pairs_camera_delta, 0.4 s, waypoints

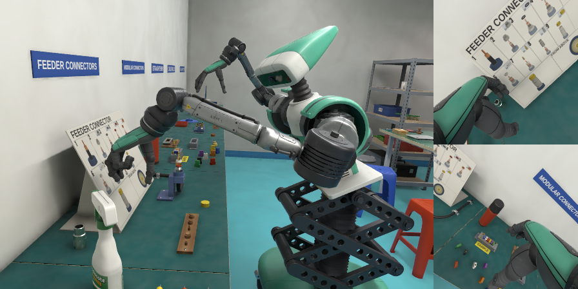R -25 -238 1328, -5 97 23, -100 -3 -6, 96, tips 15 -12 123, 21 106 124, 4 106 125, -13 107 122, -28 104 102. L -200 78 726, -5 97 25, 98 10 -19, 60, tips 15 -10 124, 24 -84 126, 6 -84 125, -10 -40 66, -21 -39 60. Camera 1075, 5 -97 -24

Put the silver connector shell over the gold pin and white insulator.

R: position x=+0 y=+0 z=+0 | L: position x=-83 y=+25 z=-44 rotation rx=-1.1 ry=+0.1 rz=-0.4 grip=-1 thumb thumb_x=+0 thumb_y=+0 thumb_z=+0 middle middle_x=+0 middle_y=+0 middle_z=+0 ring ring_x=+0 ring_y=+0 ring_z=-1 little little_x=+0 little_y=+0 little_z=+0
